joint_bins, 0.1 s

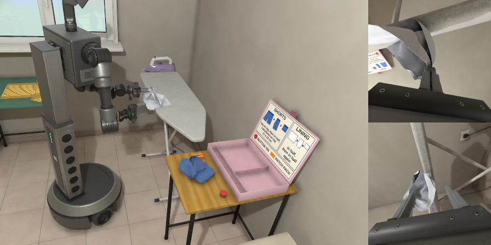R joints -7 20 -62 96 69 1 -75, 421 -203 73, 99 -10 -3, -3 0 -100, 77. L joints 15 -1 -68 87 39 -14 -19, 526 -126 173, 88 -47 -4, 43 78 45, 2. Torso joints 854. Base. Camera -648 -1543 1049, 64 56 -53, 70 -71 9

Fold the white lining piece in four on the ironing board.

129 127 127 127 130 128 128 178 128 128 128 127 128 128 128 0 129 128 128 128
